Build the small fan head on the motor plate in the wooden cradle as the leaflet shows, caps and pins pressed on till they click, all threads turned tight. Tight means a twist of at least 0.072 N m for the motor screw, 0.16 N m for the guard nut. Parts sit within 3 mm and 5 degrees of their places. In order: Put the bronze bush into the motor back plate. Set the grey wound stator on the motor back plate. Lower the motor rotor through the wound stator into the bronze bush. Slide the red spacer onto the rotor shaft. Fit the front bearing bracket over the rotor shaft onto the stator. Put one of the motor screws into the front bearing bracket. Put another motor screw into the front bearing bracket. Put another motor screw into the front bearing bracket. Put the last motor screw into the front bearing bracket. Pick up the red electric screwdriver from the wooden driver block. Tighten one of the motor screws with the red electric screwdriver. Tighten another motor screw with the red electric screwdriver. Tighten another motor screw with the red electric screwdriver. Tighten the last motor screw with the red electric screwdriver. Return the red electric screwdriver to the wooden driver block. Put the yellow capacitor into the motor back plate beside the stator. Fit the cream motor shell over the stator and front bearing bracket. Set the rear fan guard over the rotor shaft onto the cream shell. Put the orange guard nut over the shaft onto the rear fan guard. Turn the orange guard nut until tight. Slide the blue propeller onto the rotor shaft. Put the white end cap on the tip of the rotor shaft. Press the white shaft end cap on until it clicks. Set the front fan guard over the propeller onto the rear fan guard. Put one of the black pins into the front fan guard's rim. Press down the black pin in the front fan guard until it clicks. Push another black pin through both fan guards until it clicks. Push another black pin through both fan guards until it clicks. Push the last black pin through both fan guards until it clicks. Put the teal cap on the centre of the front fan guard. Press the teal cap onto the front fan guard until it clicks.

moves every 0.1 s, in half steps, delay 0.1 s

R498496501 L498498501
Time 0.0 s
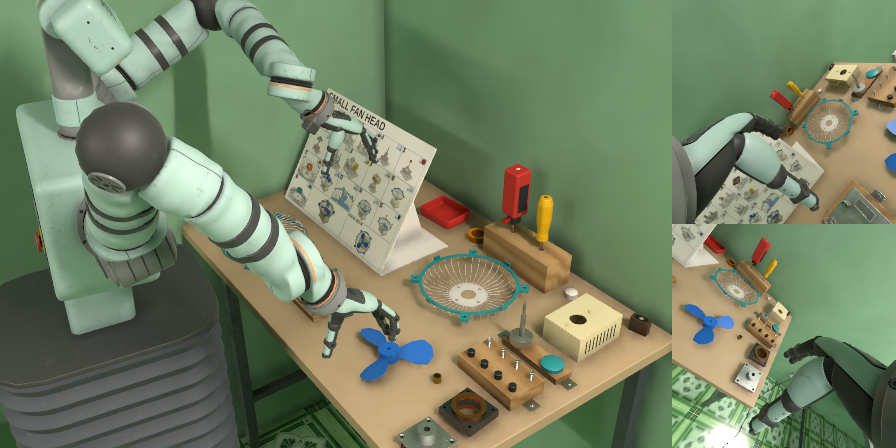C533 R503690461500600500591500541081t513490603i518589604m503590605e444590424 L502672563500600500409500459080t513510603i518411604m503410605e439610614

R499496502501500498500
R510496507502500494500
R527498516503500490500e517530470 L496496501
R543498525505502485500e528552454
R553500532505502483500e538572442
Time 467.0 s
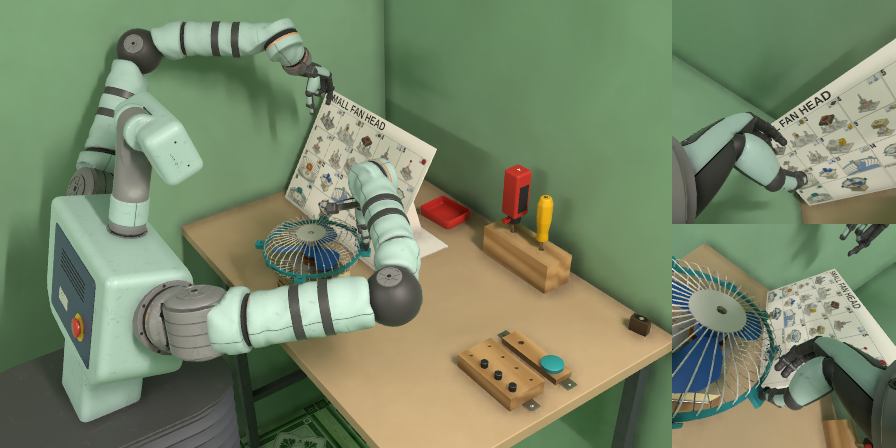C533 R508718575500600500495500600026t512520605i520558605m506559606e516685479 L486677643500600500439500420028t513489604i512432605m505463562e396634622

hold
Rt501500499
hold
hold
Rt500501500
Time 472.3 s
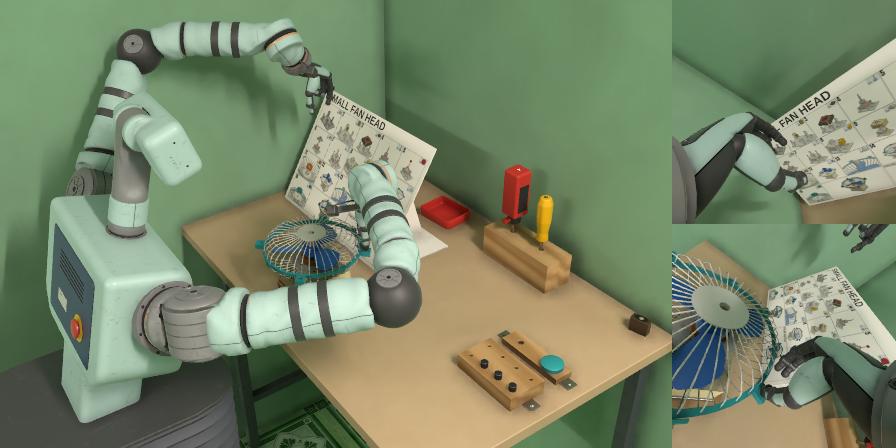C533 R508720575501600499496501600023t514522605i520557606m506559606e516685479 L486677643500600500439500420028t513489604i512432605m505463562e396634622

R499504502502518501500t500504499i500501500
R502504499502532501500
R505504497502544501500t500503499
R505504497502548501500t500502499
R504504499502542501500t500501500
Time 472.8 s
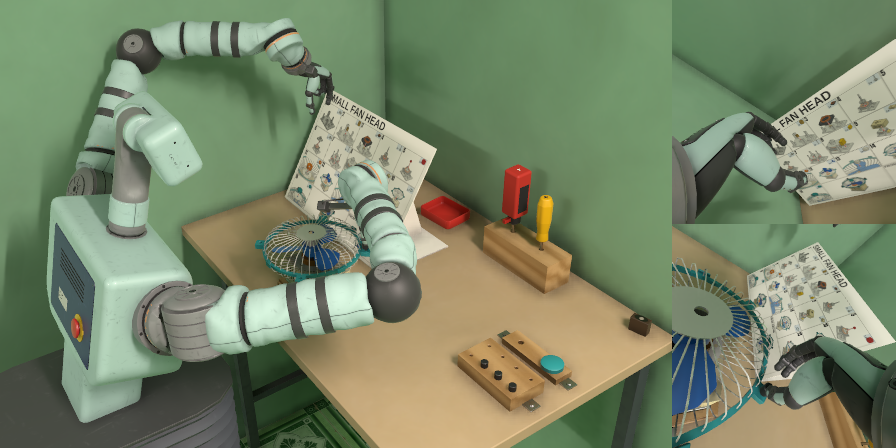C533 R509720574500600500527500596023t514523604i520558606m506559606e515681479 L486677643500600500439500420028t513489604i512432605m505463562e396634622

R504504501500530500500t499500500
R502504501500516500500
R500504500500508500500t499500500
Rt501500500
hold
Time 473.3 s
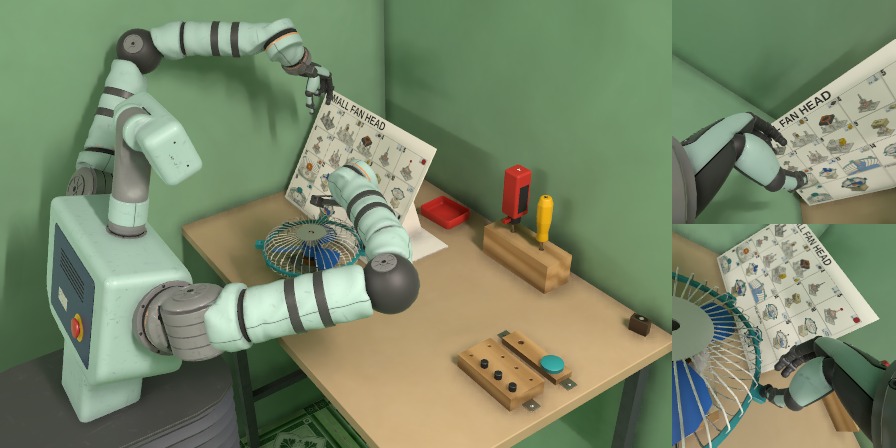C533 R510720574500600500542500591024t512522604i520558606m506559606e515679480 L486677643500600500439500420028t513489604i512432605m505463562e396634622

Rt501499501
hold
hold
hold
Rt501500500
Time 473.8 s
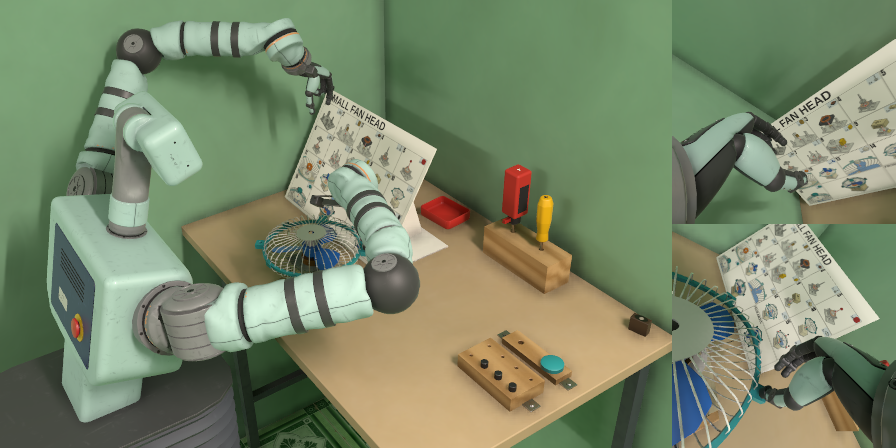C533 R510720574500600500542500591026t512520605i520558606m506559606e515679480 L486677643500600500439500420028t513489604i512432605m505463562e396634622

hold
R498498499
R498494501t502500500
R496496505
R498498508
hold
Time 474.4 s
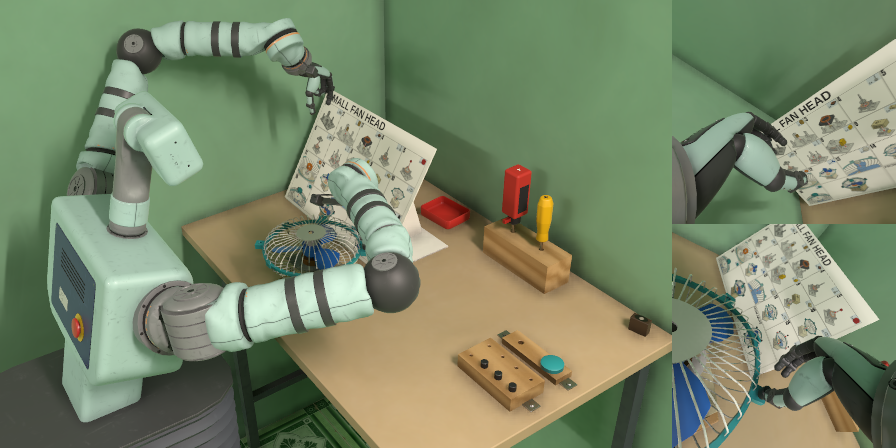C533 R510719575500600500541500591027t513519605i520558606m506559606e515679481 L486677643500600500439500420028t513489604i512432605m505463562e396634622

R498500501
hold
Rt500503500
Rt500503499
hold
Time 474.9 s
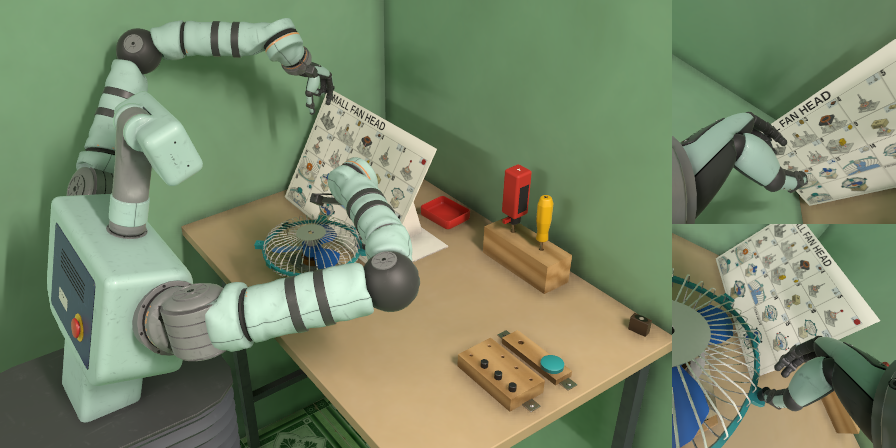C533 R510720576500600500541500591027t513519605i520558606m506559606e515679481 L486677643500600500439500420028t513489604i512432605m505463562e396634622

hold
R498500499
R498504499t501504500
R498508499
R500510500
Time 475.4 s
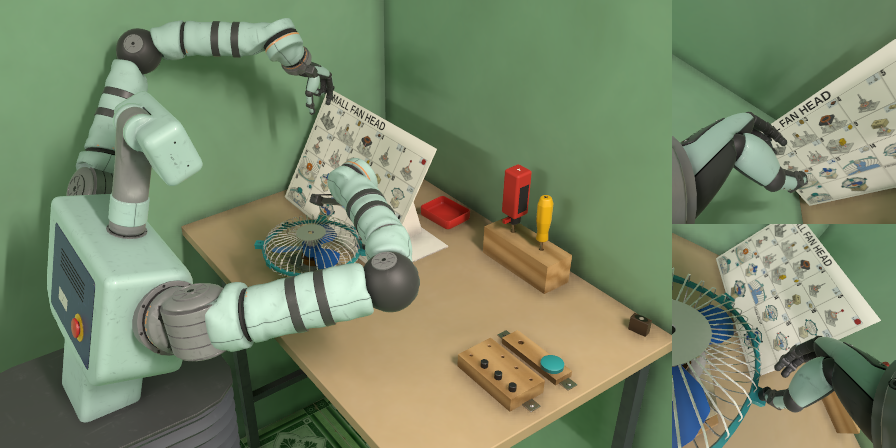C533 R510720576500600500541500591027t512519604i520558606m506559606e515679481 L486677643500600500439500420028t513489604i512432605m505463562e396634622

R500508500
R499508502
R499510502t501505500
hold
Rt502505500
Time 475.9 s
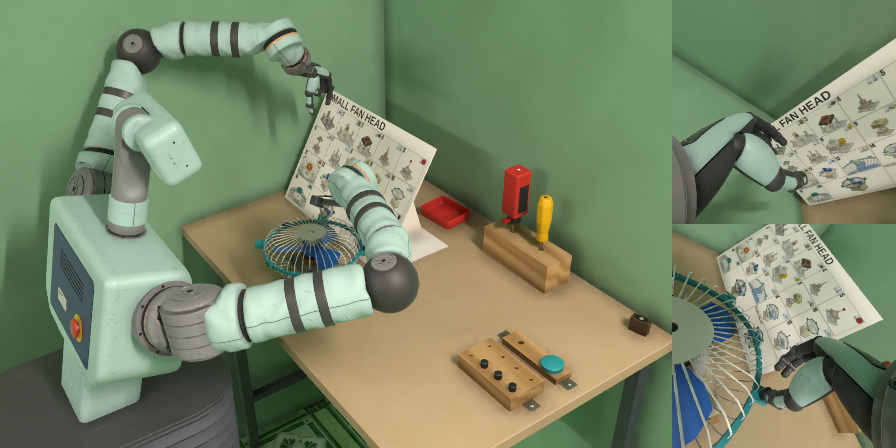C533 R510721575500600500542500591026t511520605i520558606m506559606e515680481 L486677643500600500439500420028t513489604i512432605m505463562e396634622

R499510502t503504499
hold
R498510499
Rt504503500
Rt505503500
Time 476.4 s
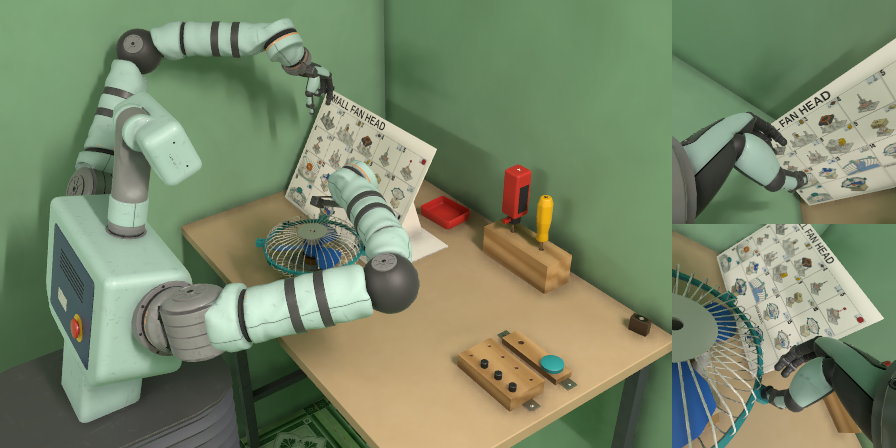C533 R510721575500600500542500591025t511521604i520558606m506559606e515680481 L486677643500600500439500420028t513489604i512432605m505463562e396634622

R499510502
Rt505502501
hold
hold
R498486501t506501501
R498476499t506502501i500499500m500499500
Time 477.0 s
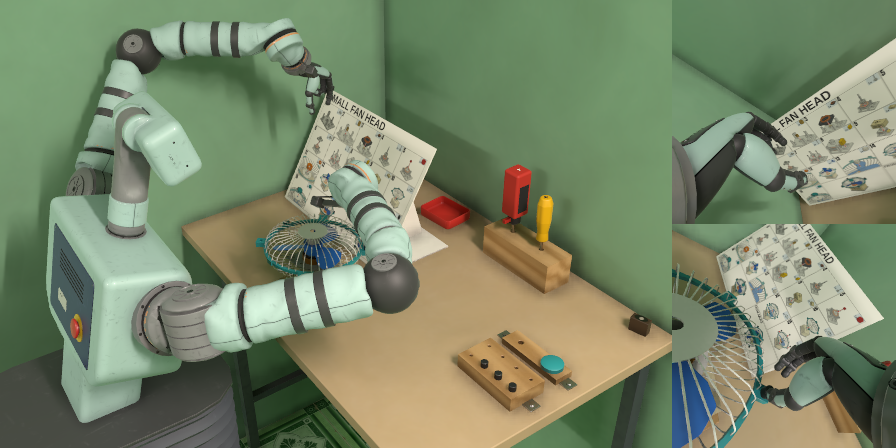C533 R510721575500600499541501591025t512521604i520558606m506559606e515680481 L486677643500600500439500420028t513489604i512432605m505463562e396634622

R502474494502500499500t503503500
R508474481t498500500
R525486457501498498500t496498500
R542502435500496500500
R555516418500496500500
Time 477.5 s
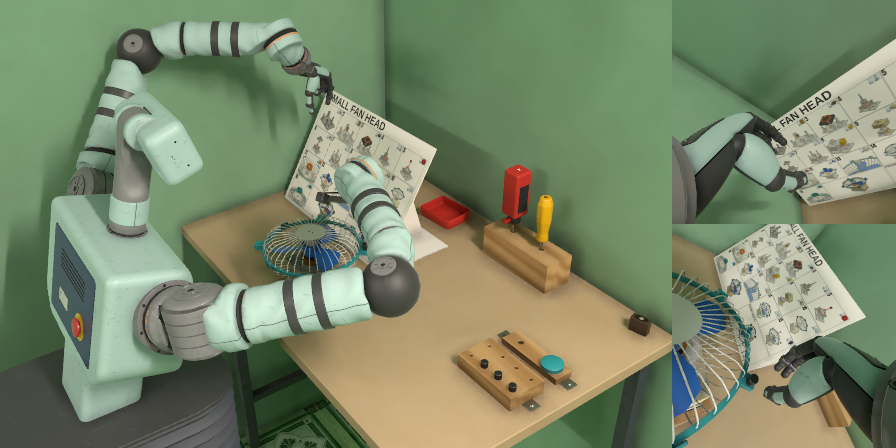C533 R516717567500600501540499592024t514521605i520557606m506558606e514678472 L486677643500600500439500420028t513489604i512432605m505463562e396634622

R562526410500496500500
R563528408500496500500
R562528410498496499500
R562528410498494499500
R563528408
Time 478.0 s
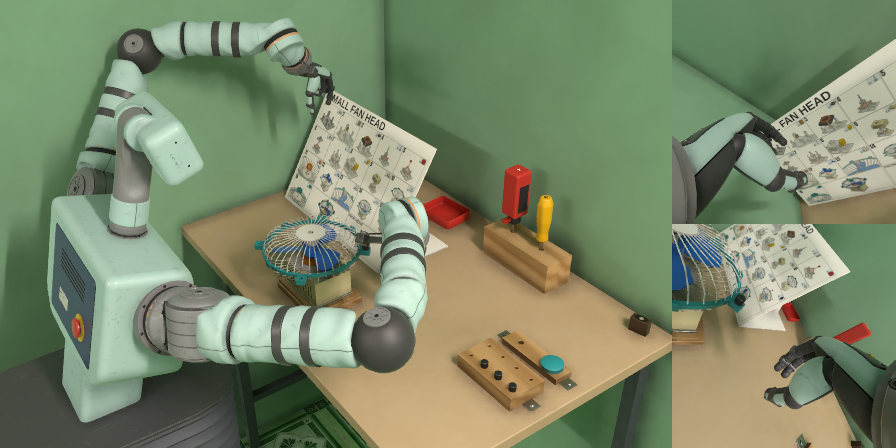C533 R533725542501600501536499593024t513521605i520557606m506558606e509683448 L486677643500600500439500420028t513489604i512432605m505463562e396634622

R563526408500496500500
R563528408498494499500
R562528410
R561528412498496499500
R555524420
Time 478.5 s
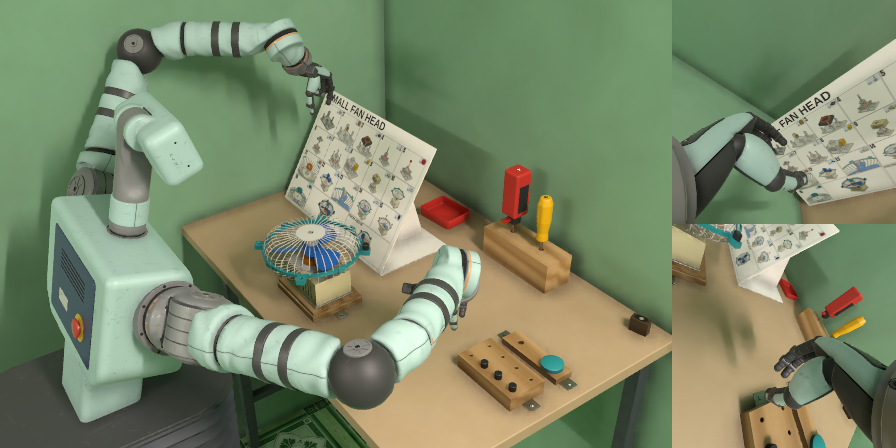C533 R551733517500600501532499595024t513521605i520557606m506558606e502684435 L486677643500600500439500420028t513489604i512432605m505463562e396634622

R545520432498496499500
R528520454
R513520477e505502504
R504512493e503500505
hold
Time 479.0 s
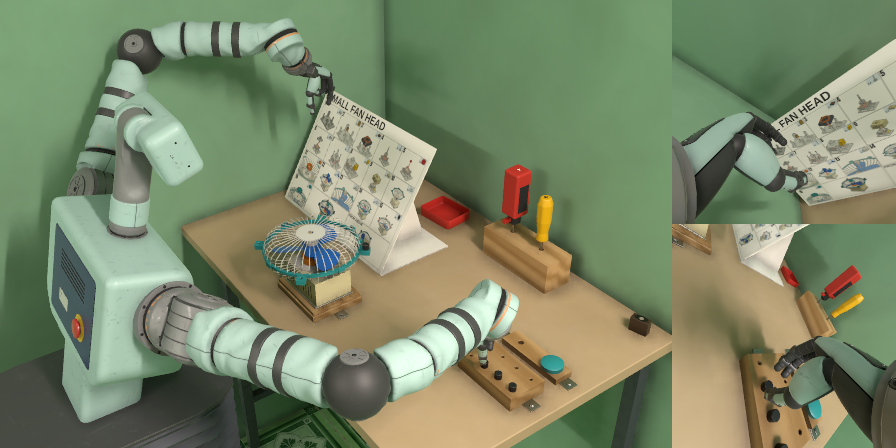C533 R559739506500600500530500595024t513521605i520557606m506558606e501685434 L486677643500600500439500420028t513489604i512432605m505463562e396634622

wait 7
R496496501
hold
hold
R498506499
R498518499502500501500
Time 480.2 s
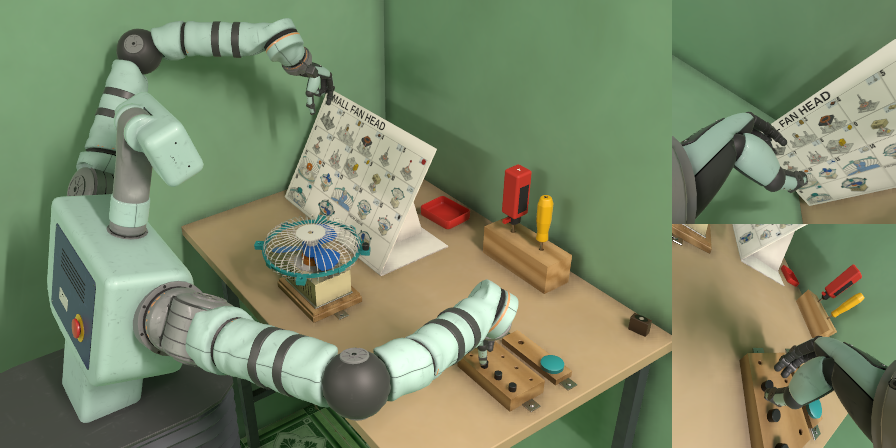C533 R559740506500600500530500595024t513521605i520557606m506558606e501685434 L486677643500600500439500420028t513489604i512432605m505463562e396634622

R498518499
R498514499
R498506501500498500500
hold
R496496501
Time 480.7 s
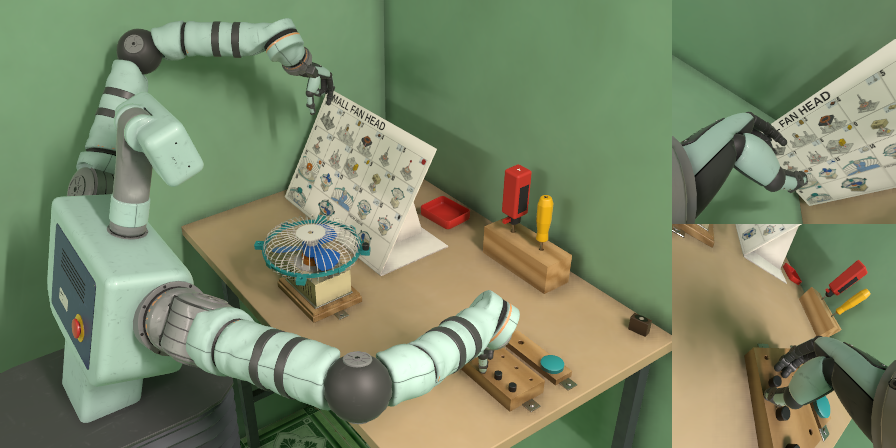C533 R559744506500600501529500596024t513521605i520557606m506558606e501687434 L486677643500600500439500420028t513489604i512432605m505463562e396634622

Rt500504500i500496500m500497500
Rt500507500i500494500m500494500
Ri500494500
Rt500507500i500494500m500494500
Rt500506500i500494500m500494500
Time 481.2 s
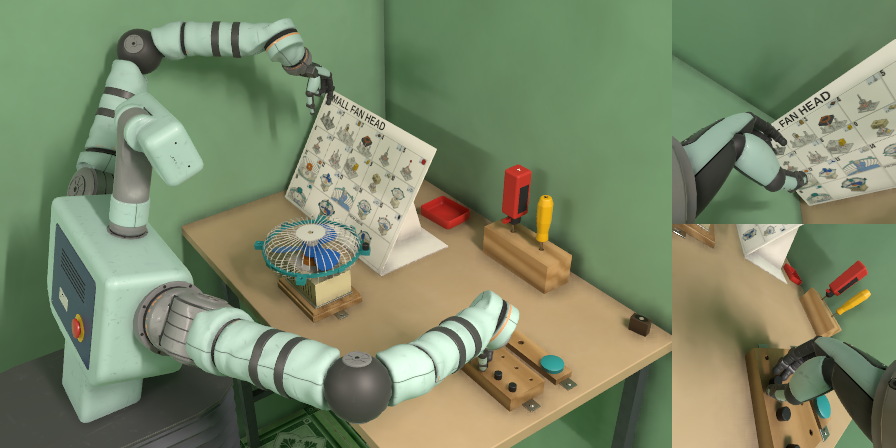C533 R559744506500600501529500596011t513528605i520551606m506552606e501687434 L486677643500600500439500420028t513489604i512432605m505463562e396634622

Ri500494500m500494500
Rt500501499i499494499m500499499
Rt500510497i499496499m499496498
Rt501518493i498495497m499494496
Rt502520493i498494497m499493497
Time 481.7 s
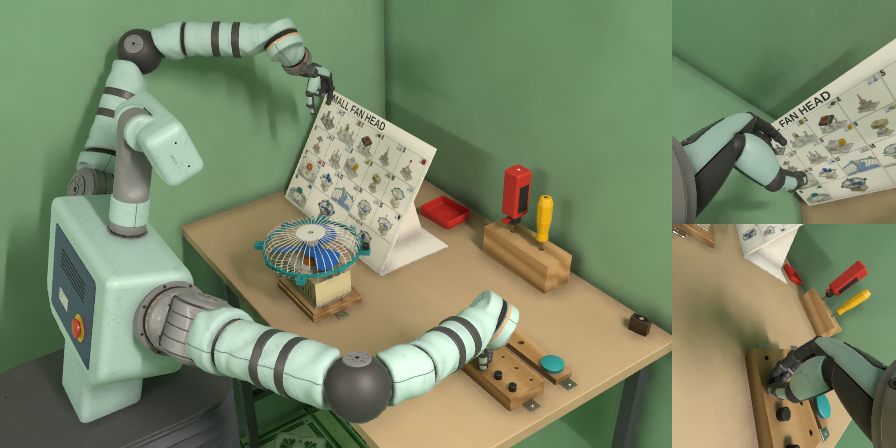C533 R559744506500600501529500596006t513529605i520547606m505549605e501687434 L486677643500600500439500420028t513489604i512432605m505463562e396634622

Rt501515494i498495497m500494497
Rt501514495i499494497
hold
Ri499493498m499493497
hold
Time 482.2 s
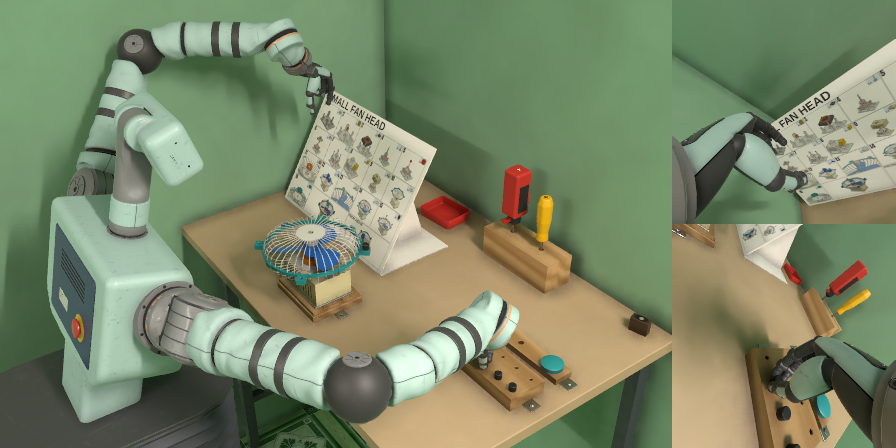C533 R559744506500600501529500596005t513530605i521547605m506550605e501687434 L486677643500600500439500420028t513489604i512432605m505463562e396634622

hold
R498484501
R498470501
R498464501
R493464502
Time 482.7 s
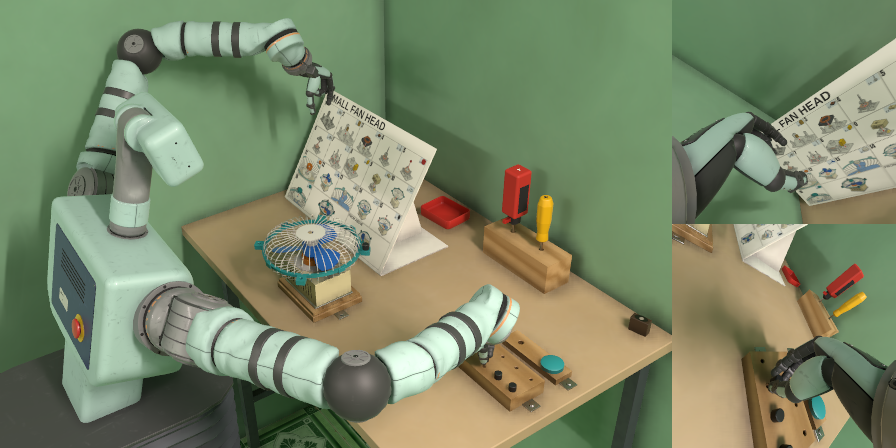C533 R559740506500600501529499596005t513531604i521547605m505549605e501686434 L486677643500600500439500420028t513489604i512432605m505463562e396634622

R480468511
R462470524500496500500
R435466543502494501500
R417460557502492501500t500516494i498493497m500492496
R409456563502492501500t501517494i498492497m500491496
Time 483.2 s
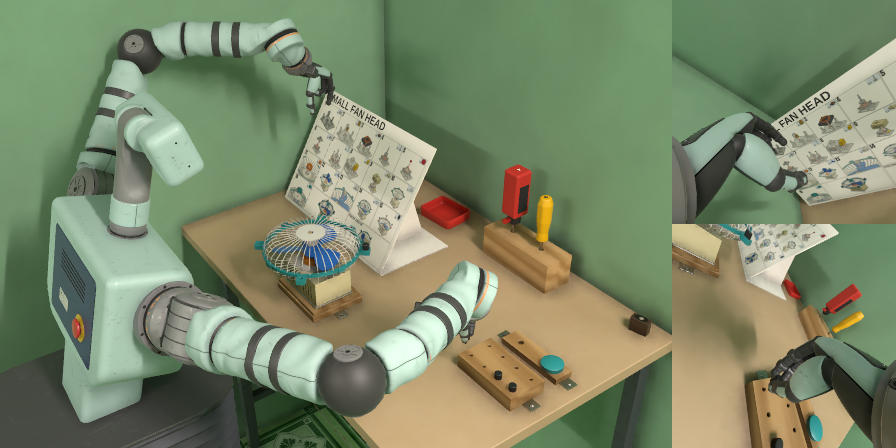C533 R546730515500600501526499597005t513531604i521547605m505549605e499681432 L486677643500600500439500420028t513489604i512432605m505463562e396634622

R405456566502492501500t501518493
R404456565502490501500
R405456566502490501500
R405454566502490501500
R404456565502490501500e525488543
